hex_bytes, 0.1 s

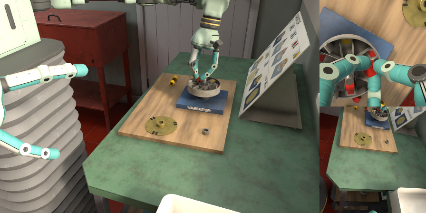R -182 208 361, 48 45 76, 78 18 -60, 142, tips 0 -82 147, 71 41 147, -71 41 147. L 115 371 797, -20 96 -17, -72 -26 -64, 9, tips 0 9 144, 12 -4 146, -13 -5 146. Base. Camera 1323, -1 52 85, 100 3 0

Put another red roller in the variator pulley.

8008008008008008000008008008008008008008008008008008008008087FC808FFF800800800800800800800800800800800800
